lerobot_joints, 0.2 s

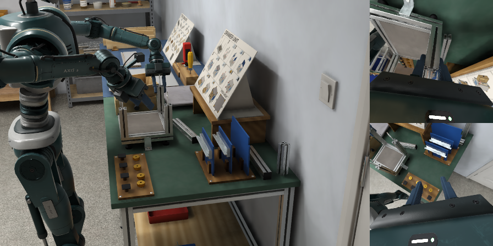R joints 58 111 -58 135 111 -45 -20, 354 -323 1151, 49 42 -76, 65 -76 0, 46. L joints 70 60 -86 83 117 -65 101, 486 269 977, 0 -57 -82, 100 0 0, 30. Torso joints 506. Base. Camera 239 -1580 1641, 17 90 -41, 98 -20 -2
{"right_j1.pos": 58.0, "right_j2.pos": 111.0, "right_j3.pos": -58.2, "right_j4.pos": 134.9, "right_j5.pos": 111.4, "right_j6.pos": -44.5, "right_j7.pos": -19.7, "right_grip.pos": 41, "left_j1.pos": 70.2, "left_j2.pos": 60.0, "left_j3.pos": -86.0, "left_j4.pos": 83.2, "left_j5.pos": 116.9, "left_j6.pos": -64.7, "left_j7.pos": 101.5, "left_grip.pos": 27, "t1.pos": 506.5, "forward.pos": 0.0, "left.pos": 0.0, "turn_left.pos": 0.0}

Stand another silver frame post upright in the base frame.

{"right_j1.pos": 58.0, "right_j2.pos": 111.0, "right_j3.pos": -58.2, "right_j4.pos": 134.9, "right_j5.pos": 111.4, "right_j6.pos": -44.5, "right_j7.pos": -19.7, "right_grip.pos": 41, "left_j1.pos": 70.1, "left_j2.pos": 60.0, "left_j3.pos": -86.0, "left_j4.pos": 83.1, "left_j5.pos": 116.9, "left_j6.pos": -64.7, "left_j7.pos": 101.4, "left_grip.pos": 40, "t1.pos": 506.5, "forward.pos": -0.1, "left.pos": 0.0, "turn_left.pos": 0.0}
